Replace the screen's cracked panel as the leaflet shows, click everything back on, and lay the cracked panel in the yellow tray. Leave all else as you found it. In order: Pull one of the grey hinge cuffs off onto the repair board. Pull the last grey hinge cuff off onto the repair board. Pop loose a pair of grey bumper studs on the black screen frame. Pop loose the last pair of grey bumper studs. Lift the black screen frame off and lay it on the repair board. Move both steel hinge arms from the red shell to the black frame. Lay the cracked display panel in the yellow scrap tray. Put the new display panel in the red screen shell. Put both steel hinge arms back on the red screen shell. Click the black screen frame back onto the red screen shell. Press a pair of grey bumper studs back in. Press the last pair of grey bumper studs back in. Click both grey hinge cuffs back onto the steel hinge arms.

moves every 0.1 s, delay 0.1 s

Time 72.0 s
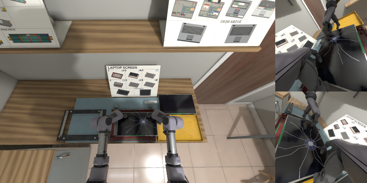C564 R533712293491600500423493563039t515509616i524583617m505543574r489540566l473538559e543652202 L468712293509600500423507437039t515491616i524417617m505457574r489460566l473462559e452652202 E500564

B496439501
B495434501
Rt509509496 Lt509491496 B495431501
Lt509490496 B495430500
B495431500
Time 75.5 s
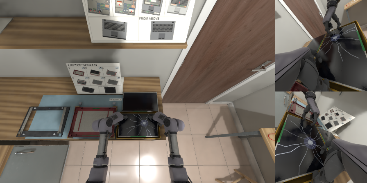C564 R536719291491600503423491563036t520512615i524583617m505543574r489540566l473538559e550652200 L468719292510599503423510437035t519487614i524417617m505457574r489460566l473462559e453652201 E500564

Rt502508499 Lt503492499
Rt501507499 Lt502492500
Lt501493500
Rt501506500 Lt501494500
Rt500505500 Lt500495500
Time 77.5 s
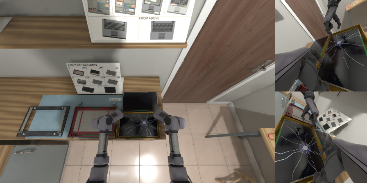C564 R536712295490599503424491564039t515510616i524583617m505543574r489540566l473538559e549652201 L469712295511599503424510436039t515491616i524417617m505457574r489460566l473462559e454652202 E500564

R505497549 L504496549499500500500
R505500551499500500500 L505499551
R506500551 L504500551499500500500
R506499551 L504500551
R506499549500500500500 L504499548
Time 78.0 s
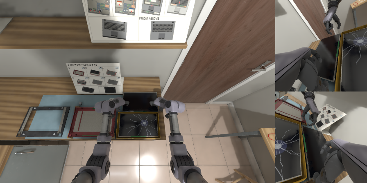C564 R539711320490599500424492564039t515510616i524583617m505543574r489540566l473538559e553650226 L471711321511599500424508436038t515490616i524417617m505457574r489460566l473462559e454650226 E500564

R505499544 L503499543
R505499537 L503499537500500500500
R503500525 L503500526
R502501516 L502500517
R501500508
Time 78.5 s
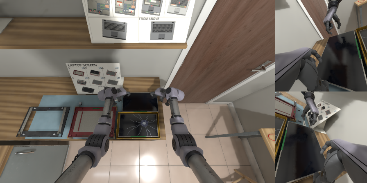C564 R541710340489599500424492564039t515510616i524583617m505543574r489540566l473538559e556641249 L473710340511599500423508436038t515490616i524417617m505457574r489460566l473462559e453641249 E500564

R500500502 L500500502
hold
hold
hold
R499509501 L500509501
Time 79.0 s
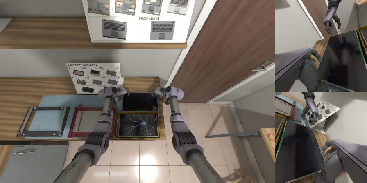C564 R541710341490599500424492564039t515510616i524583617m505543574r489540566l473538559e556640252 L473710341511599500423508436038t515490616i524417617m505457574r489460566l473462559e453640252 E500564

R499518502499500500500 L499518502
R499521502 L499521502
R500518502500501500500 L499518502500499501500
R500514500 L500514500
R500509500 L500509500
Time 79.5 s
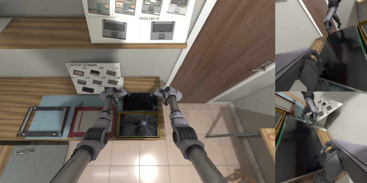C564 R541719341489599499424492565039t515510616i524583617m505543574r489540566l473538559e556636257 L473719342510599500424508436038t515490616i524417617m505457574r489460566l473462559e452636257 E500564

hold
L500501501
R497500500 L503500500
R493500500 L507500500
R491500500 L508500500
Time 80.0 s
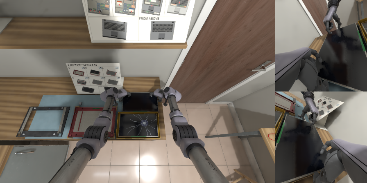C564 R540721342490599500424492565039t515510616i524583617m505543574r489540566l473538559e556635259 L474721342510600500424508436038t515490616i524417617m505457574r489460566l473462559e452635259 E500564

R493500500t500501500 L508500500
R494501500 Lt501499500
L505500500
R496499500t503504499 L504499501500500499500t504497499
R496497501 L503497501t504496499
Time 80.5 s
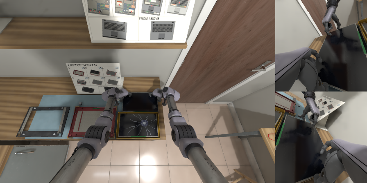C564 R538720342490600500424493565041t513507616i524583617m505543574r489540566l473538559e555634259 L475720342509600500424507436041t513493616i524417617m505457574r489460566l473462559e454635259 E500564

R496494501t504505498 L503493501t505496499
R496489501t505505498 L503489501t505495499
R497485500t505506498 L504485500
R496482499t506506498 L504482499t506494498
R495483495 L503483495
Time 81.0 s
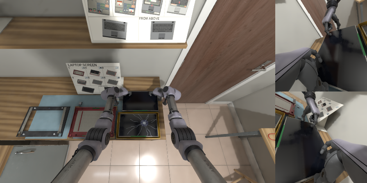C564 R539715342490600500424493565040t513509616i524583617m505543574r489540566l473538559e554637256 L475715342509600500423507436040t513492617i524417617m505457574r489460566l473462559e454636256 E500564

R494487488t507505498 L503487488t507494497
R492492475 L502493475
R491497462t507506498 L501497462
R489500452 L500499452t507494498
R489500449t508506497 L499500448t508494498
